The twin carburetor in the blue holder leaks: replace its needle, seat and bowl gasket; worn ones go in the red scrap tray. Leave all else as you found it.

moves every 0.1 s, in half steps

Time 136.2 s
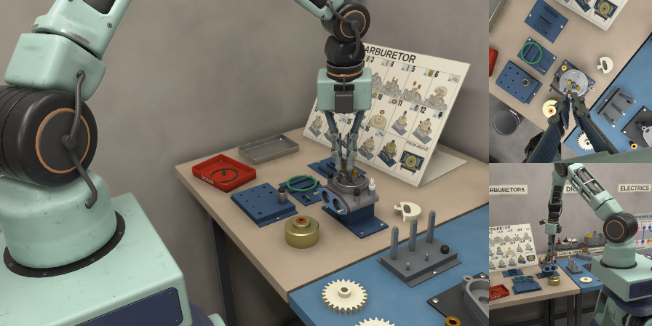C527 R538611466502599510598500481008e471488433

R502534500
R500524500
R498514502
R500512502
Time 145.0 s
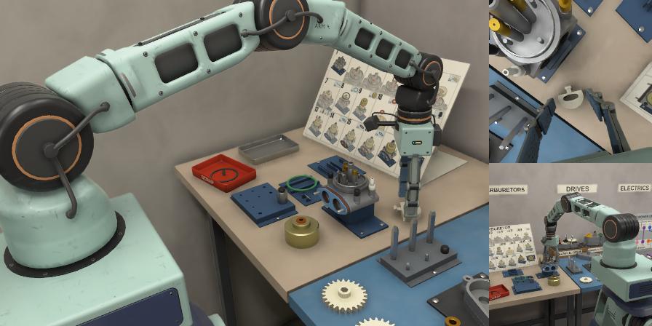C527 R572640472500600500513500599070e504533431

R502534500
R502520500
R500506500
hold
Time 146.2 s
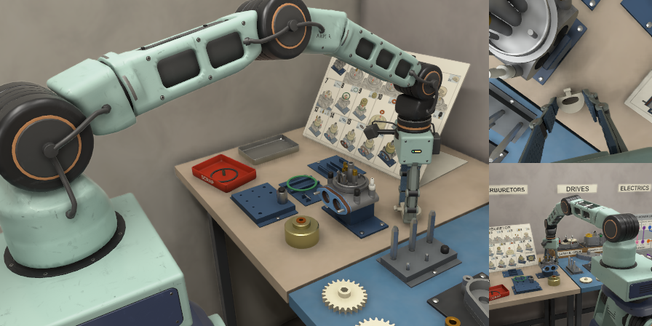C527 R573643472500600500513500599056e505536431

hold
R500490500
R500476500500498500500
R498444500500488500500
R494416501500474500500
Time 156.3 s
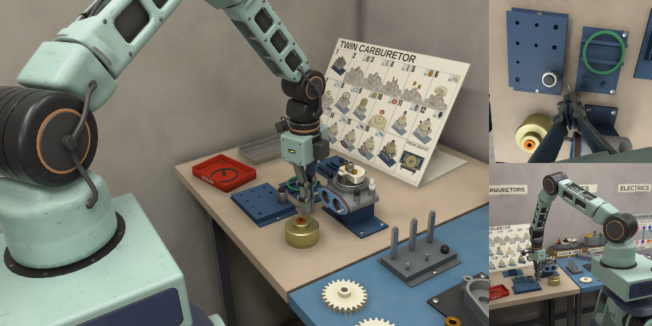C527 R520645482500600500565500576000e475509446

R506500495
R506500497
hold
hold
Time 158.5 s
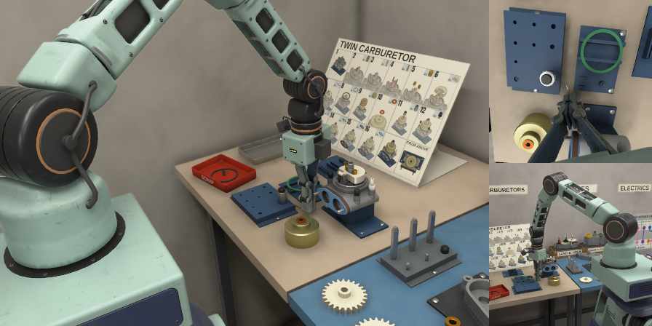C527 R521645482500600500566500575000e475509446

R502496498
R502490500
hold
hold
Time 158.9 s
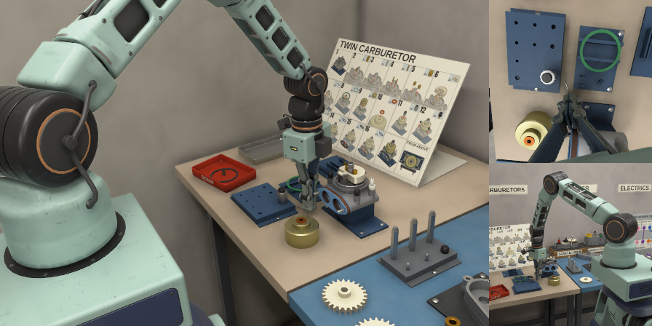C527 R521643482500600500566500575000e475508446

hold
R490500499
R482502498500498500500
R486506500
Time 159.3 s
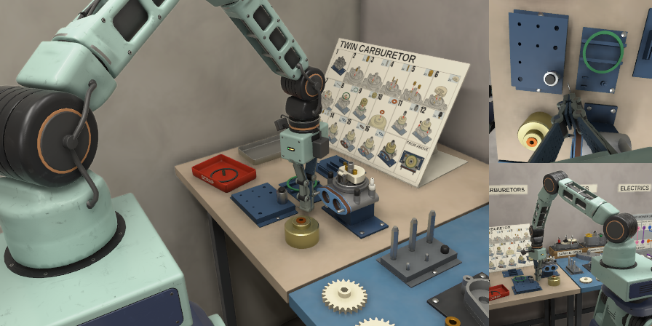C527 R519644482500600500566500575000e474508446

R496510500
R500508500
hold
R502502498
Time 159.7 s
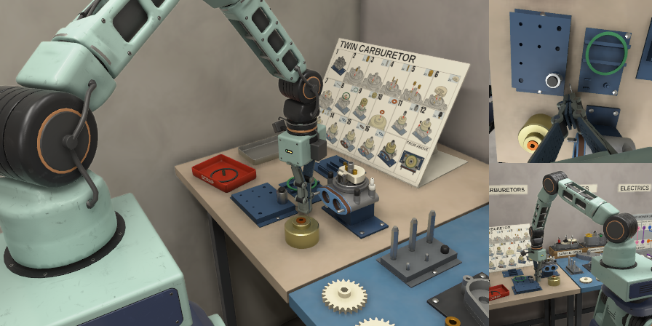C527 R519645482500600500565500576000e474508446

R506502495
R507502493
R507502493
R507502493
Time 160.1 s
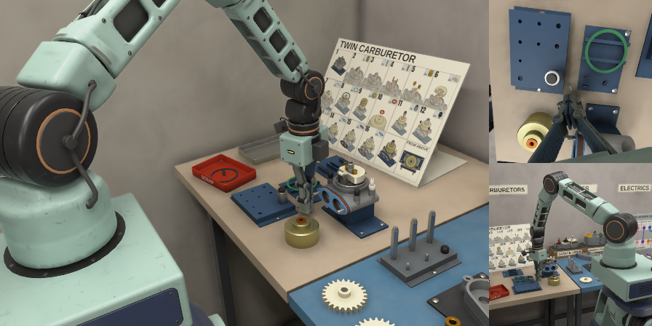C527 R519645481500600500565500576000e475508446

R507502493
R506498495
R502492498
hold
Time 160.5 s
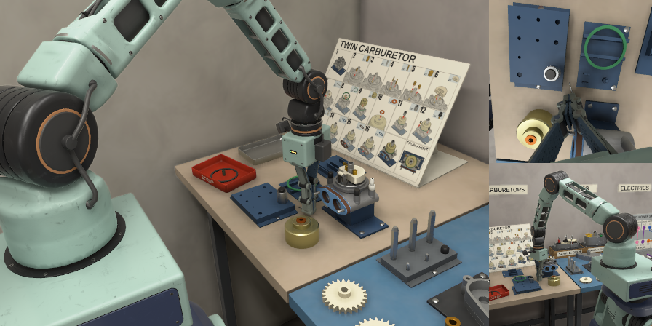C527 R521644480500600500565500576000e475508445

R500496502
hold
R500500500
R498500502500500500510
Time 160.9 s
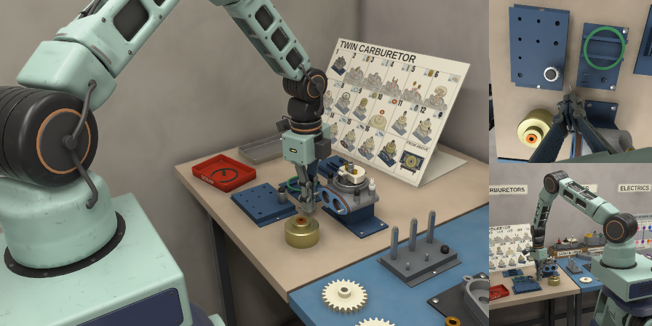C527 R521643480500600500565500576000e475507445

R499498510500502500509
R500496518
R500498514
hold
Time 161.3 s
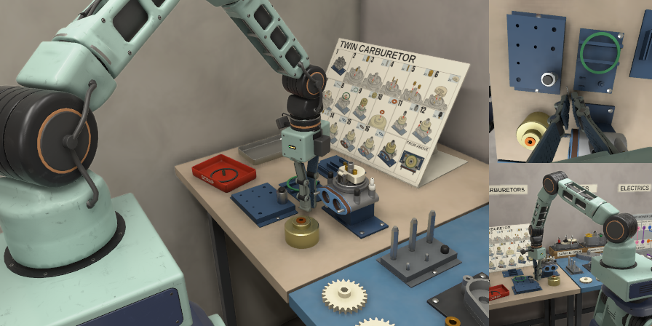C527 R520643483500600500566500575008e474508446

hold
hold
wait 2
R500506500
R500512498
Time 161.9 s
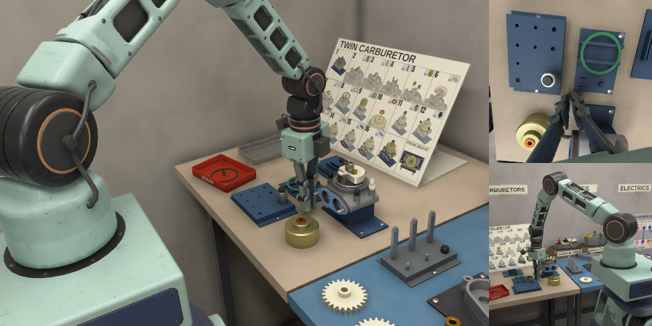C527 R520644483500600500566500575008e474509446

R498514498
R498512500
R498510500
hold
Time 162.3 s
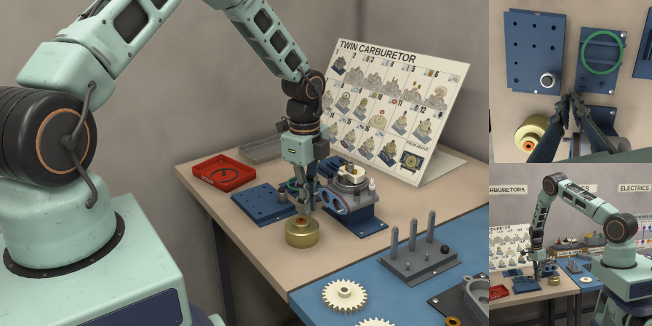C527 R520645483500600500566499575008e475509447

R498510500498500500495
hold
hold
R498508496500500502500
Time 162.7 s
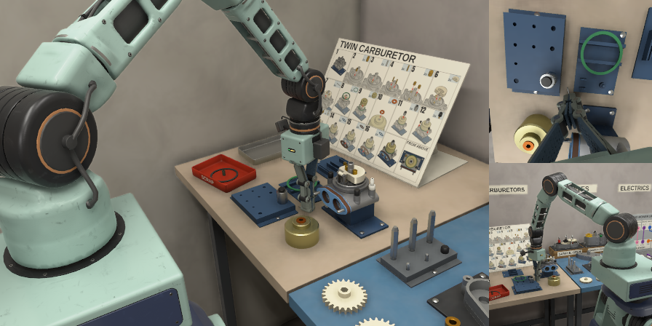C527 R520645483500600500566500575000e474510447

R498510496500500502490
hold
R498510498498500500500
hold
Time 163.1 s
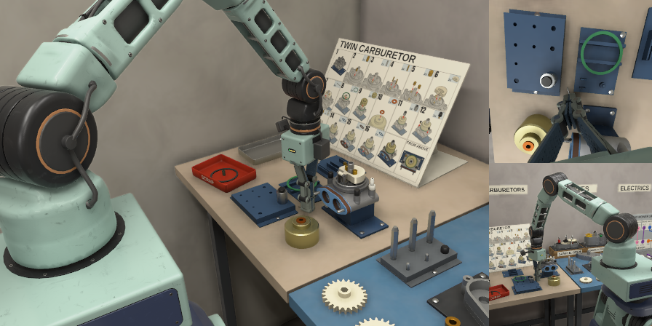C527 R520645483500600501566500575000e475509446

hold
hold
R498506498
R498502498
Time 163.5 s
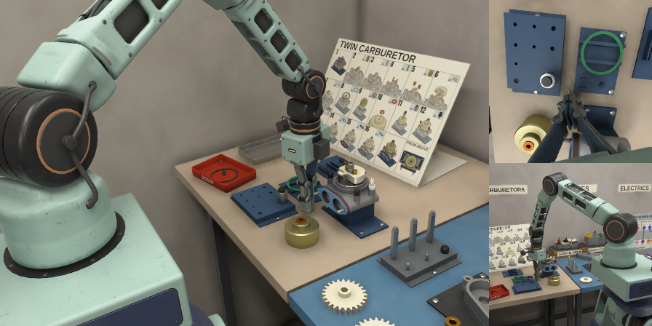C527 R520645483500600500566500575000e475509446

R498496498
R500494498
R502494500
hold
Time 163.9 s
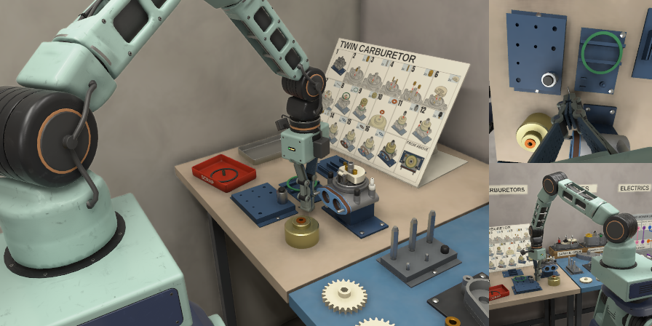C527 R520644483500600500566500575000e474509446

hold
hold
R498500500491502489510
R496498502479502478508
R495496507477502474500
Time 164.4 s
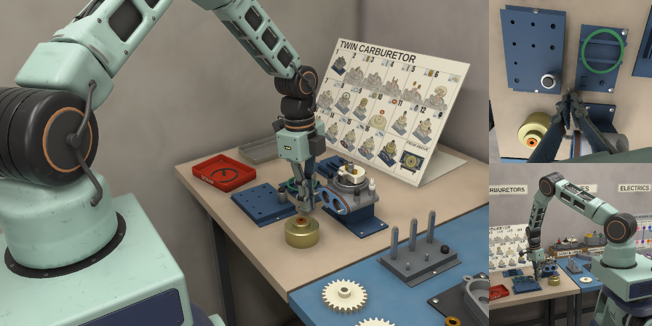C527 R520644483507599493567500574007e467510451

R499494506477502474500
R500496502486502483500
R498500502495500493500
hold
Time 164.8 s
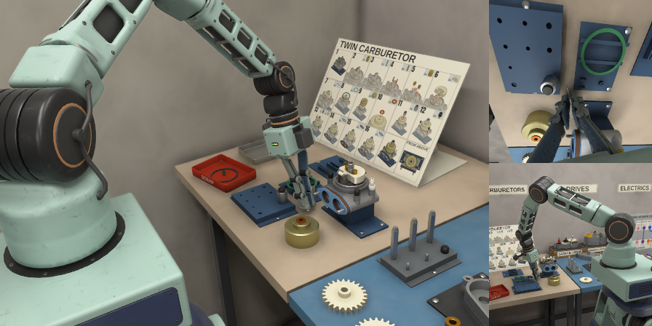C527 R519643484519597483568500574006e456515457

hold
hold
hold
hold
R498506500
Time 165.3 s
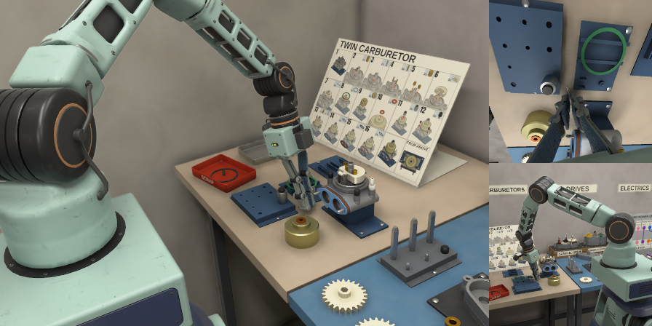C527 R519643484519597483567500574006e456515457

R498512500
R498514502
R498512500
R496512500
